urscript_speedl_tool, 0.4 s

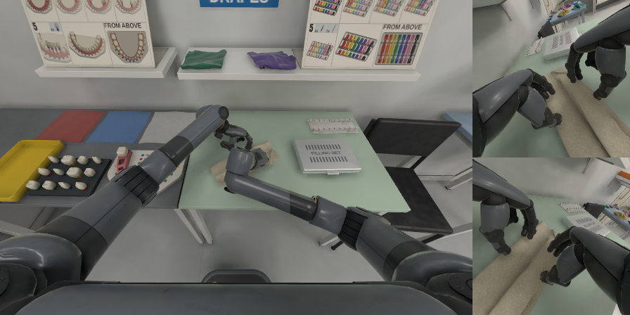R 65 590 427, -12 97 23, 81 -4 58, 45, tips 17 16 124, 26 77 125, 6 77 125, -13 40 67. L 23 590 503, 14 97 -21, -91 4 -42, 44, tips 16 -17 123, 26 -77 124, 6 -78 125, -13 -40 67. Base. Head 0 52. Camera 1420, 0 79 61, 100 0 0

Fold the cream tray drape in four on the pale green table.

speedl(in_tool([-0.004, -0.002, 0.034, 0.00, 0.00, 0.00]), a=5) # right
rq_move(135) # right
set_thumb([0.000, 0.000, 0.000]) # right
set_index([0.000, 0.000, 0.000]) # right
set_middle([0.000, 0.000, 0.000]) # right
set_ring([0.000, 0.000, 0.000]) # right
speedl(in_tool([-0.015, -0.008, 0.031, 0.01, 0.03, 0.00]), a=5) # left
rq_move(138) # left
set_thumb([0.000, 0.000, 0.000]) # left
set_index([0.000, 0.000, 0.000]) # left
set_middle([0.000, 0.000, 0.000]) # left
set_ring([0.000, 0.000, 0.000]) # left
set_base([0.000, 0.000, 0.000])
set_head([0.00, 0.00])
